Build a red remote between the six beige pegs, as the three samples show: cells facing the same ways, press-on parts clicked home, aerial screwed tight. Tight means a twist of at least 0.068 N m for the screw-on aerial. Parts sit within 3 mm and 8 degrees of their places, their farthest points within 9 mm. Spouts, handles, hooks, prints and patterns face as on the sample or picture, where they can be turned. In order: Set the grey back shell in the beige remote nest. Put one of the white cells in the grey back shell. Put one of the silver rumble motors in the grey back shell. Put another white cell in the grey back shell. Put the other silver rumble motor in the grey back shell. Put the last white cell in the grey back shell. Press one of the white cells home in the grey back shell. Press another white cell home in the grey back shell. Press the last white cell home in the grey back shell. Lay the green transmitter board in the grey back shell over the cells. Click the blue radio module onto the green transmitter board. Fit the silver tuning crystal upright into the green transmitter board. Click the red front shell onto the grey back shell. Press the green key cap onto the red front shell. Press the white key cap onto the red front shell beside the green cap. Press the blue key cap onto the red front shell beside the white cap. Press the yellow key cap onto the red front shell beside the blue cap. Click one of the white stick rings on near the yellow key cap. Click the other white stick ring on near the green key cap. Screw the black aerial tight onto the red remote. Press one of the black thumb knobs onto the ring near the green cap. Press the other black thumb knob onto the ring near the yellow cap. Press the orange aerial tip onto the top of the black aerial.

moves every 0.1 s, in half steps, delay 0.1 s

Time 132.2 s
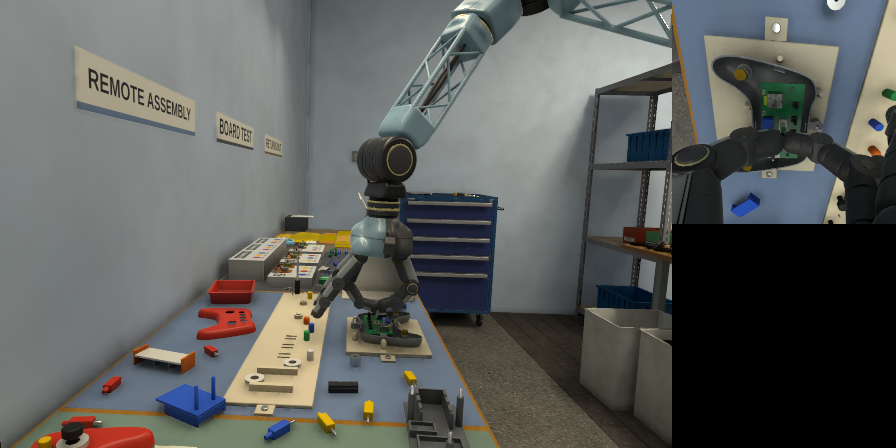C506 R521561449497600501400497502000t500488658i530608670m500508661r470608670e591402472

hold
Rt500510494i500496502r500494503
R500504500i500496502r500494503
R500510500
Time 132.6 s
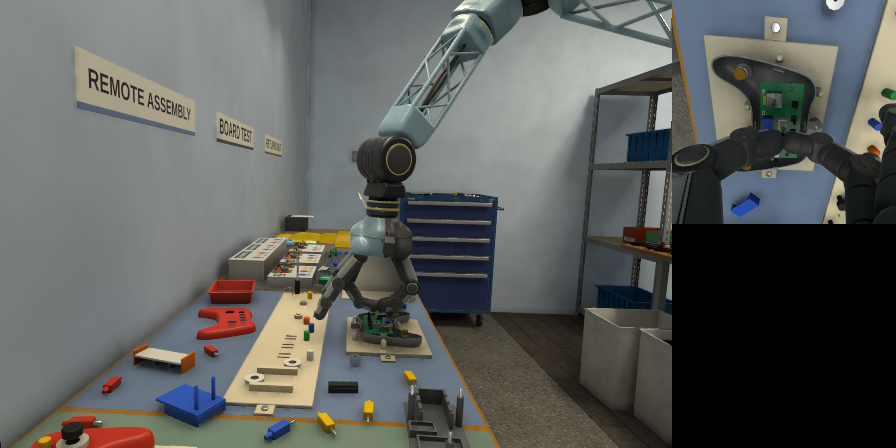C506 R521561449497600501400497502000t500488658i530603673m500508661r470600674e591402472

R500512500i500496502r500496502e500514508
R500510500e502512509
R502508501e499508504
R501506498500498500500i500497501e496504501
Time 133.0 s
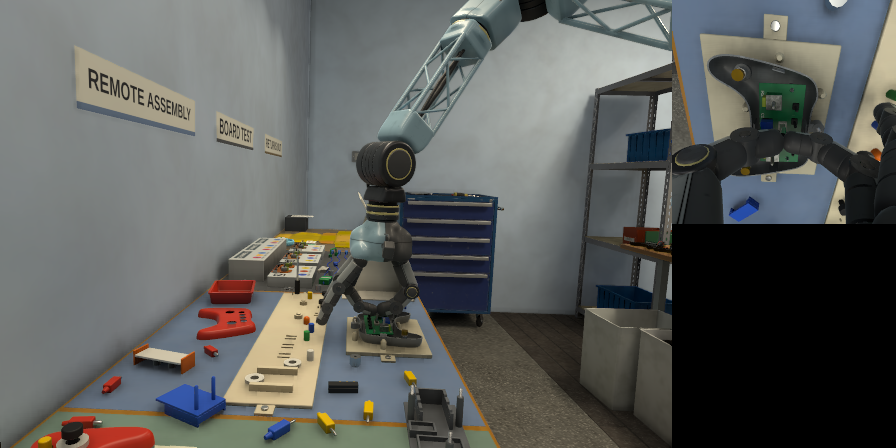C506 R521563450497600500400497502000t500488658i530599674m500508661r470595676e591404473

R501506498e498504501
R500504500e498502499
R500504500i500497501
R500506500
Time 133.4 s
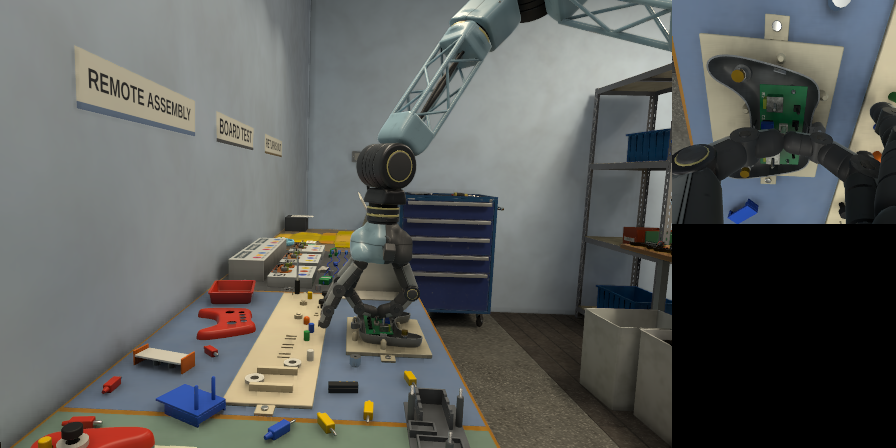C506 R521564449497600500400497501000t500488658i530596676m500508660r470595676e590405473

hold
hold
hold
R500502500
